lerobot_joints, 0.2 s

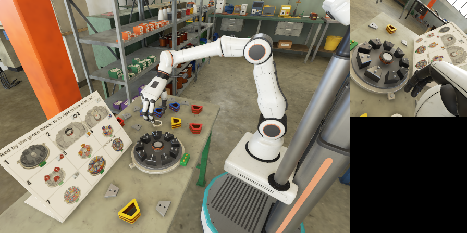R joints -12 17 93 18 80 -117, 565 253 87, 0 1 -100, -2 100 1, 74, tips 22 18 177, 34 114 178, 8 114 178, -14 58 91, -30 56 82. Torso joints 353. Base. Camera -13 841 660, 50 -64 -58, -79 -62 0
{"j1.pos": -12.5, "j2.pos": 17.2, "j3.pos": 92.5, "j4.pos": 17.5, "j5.pos": 80.2, "j6.pos": -116.6, "grip.pos": 54, "thumb_x.pos": 21.6, "thumb_y.pos": 18.2, "thumb_z.pos": 176.7, "index_x.pos": 33.9, "index_y.pos": 113.7, "index_z.pos": 178.0, "middle_x.pos": 8.5, "middle_y.pos": 113.5, "middle_z.pos": 178.1, "ring_x.pos": -13.9, "ring_y.pos": 57.5, "ring_z.pos": 90.9, "little_x.pos": -30.4, "little_y.pos": 56.2, "little_z.pos": 81.7, "t1.pos": 352.5, "forward.pos": 0.0, "left.pos": 0.0, "turn_left.pos": 0.0}

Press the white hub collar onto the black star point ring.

{"j1.pos": -10.3, "j2.pos": 19.5, "j3.pos": 93.0, "j4.pos": 19.0, "j5.pos": 77.3, "j6.pos": -117.8, "grip.pos": 54, "thumb_x.pos": 21.7, "thumb_y.pos": 18.2, "thumb_z.pos": 176.7, "index_x.pos": 33.9, "index_y.pos": 113.9, "index_z.pos": 178.0, "middle_x.pos": 8.4, "middle_y.pos": 113.6, "middle_z.pos": 178.1, "ring_x.pos": -13.9, "ring_y.pos": 57.5, "ring_z.pos": 93.0, "little_x.pos": -30.6, "little_y.pos": 56.4, "little_z.pos": 82.8, "t1.pos": 352.6, "forward.pos": 0.0, "left.pos": 0.0, "turn_left.pos": 0.0}
